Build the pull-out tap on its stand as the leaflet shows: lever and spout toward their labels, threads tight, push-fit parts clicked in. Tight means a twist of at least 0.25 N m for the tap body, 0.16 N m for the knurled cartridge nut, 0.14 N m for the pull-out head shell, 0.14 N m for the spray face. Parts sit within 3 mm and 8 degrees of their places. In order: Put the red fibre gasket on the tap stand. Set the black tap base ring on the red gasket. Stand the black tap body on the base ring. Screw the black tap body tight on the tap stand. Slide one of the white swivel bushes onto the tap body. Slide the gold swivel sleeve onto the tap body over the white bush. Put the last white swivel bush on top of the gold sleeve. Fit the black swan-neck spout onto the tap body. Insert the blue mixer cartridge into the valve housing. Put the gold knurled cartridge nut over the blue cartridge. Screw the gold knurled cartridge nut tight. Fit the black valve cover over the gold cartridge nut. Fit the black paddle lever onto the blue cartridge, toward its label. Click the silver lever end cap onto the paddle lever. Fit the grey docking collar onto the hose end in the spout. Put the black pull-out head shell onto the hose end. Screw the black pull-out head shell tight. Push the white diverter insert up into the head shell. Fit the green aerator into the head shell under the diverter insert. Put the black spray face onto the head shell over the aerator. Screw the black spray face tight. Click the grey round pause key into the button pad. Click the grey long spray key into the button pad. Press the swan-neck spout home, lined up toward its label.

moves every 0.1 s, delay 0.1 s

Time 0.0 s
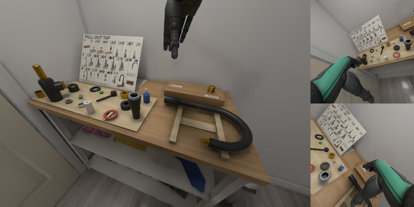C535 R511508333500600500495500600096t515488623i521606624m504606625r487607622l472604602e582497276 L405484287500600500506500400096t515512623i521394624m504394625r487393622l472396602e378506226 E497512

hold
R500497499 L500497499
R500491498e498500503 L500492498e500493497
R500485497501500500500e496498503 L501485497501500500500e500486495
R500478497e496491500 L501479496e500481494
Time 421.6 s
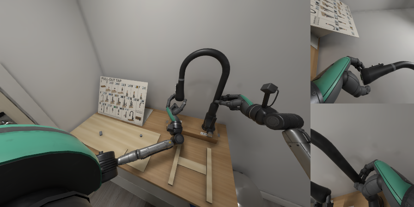C536 R575574356433542562567499574018t524528624i522562624m506560622r490543556l478542551e588586229 L529578374558444559570498429059t515490625i524415626m506416626r490458558l478459552e446597294 E532531

Lr500501505l501501505
Ll501501504
Lr500499503
L499501502500507500500r500500502
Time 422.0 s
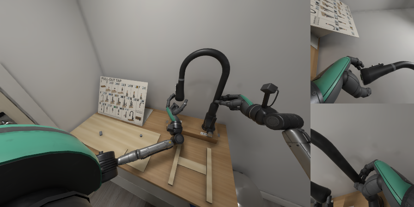C536 R575574356433542562567499574018t524528624i522562624m506560622r490543556l478542551e588586229 L529578374558444559570498429067t515494625i524412626m506412626r490460564l479461558e446597294 E532531

L497500504500519500500r500500502l500500501
L495500505500531500500
L496500506500541500500
L497500507500545500500
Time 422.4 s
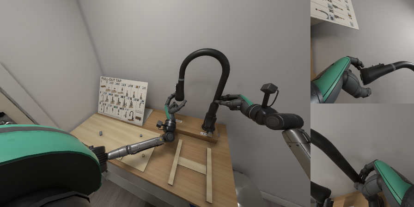C536 R575574356433542562567499574018t524528624i522562624m506560622r490543556l478542551e588586229 L529578375573443538545498410067t515494625i524412626m506412626r490460566l479461559e436593298 E532531

L497501508500545501500e473453536
L497502508500542501500e489453537
L497501509499538502500
L499501507499529502500
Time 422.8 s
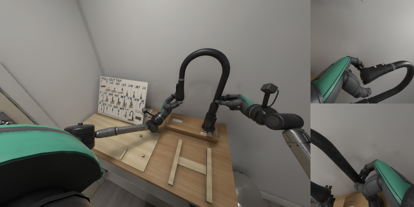C536 R575574356433542562567499574018t524528624i522562624m506560623r490543556l478542551e589586229 L529578375581443487484499401067t515494625i524412626m506412626r490460566l479461559e425576311 E532531

L499501504500516502500
hold
L499500501500501500500
hold
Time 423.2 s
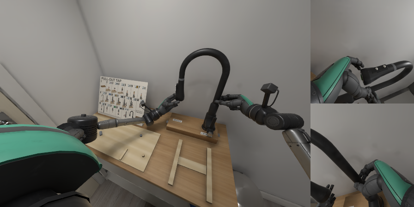C536 R575574356433542562567499574018t524528624i522562624m506560623r490543556l478542551e588586229 L529578375578445471464499407067t515494625i524412626m506412626r490460566l479461559e428570317 E532531

hold
Lt500496500i500504500m500505500
hold
Lt500496500i500505500m500505500
Lt500496500i500505500m500506500
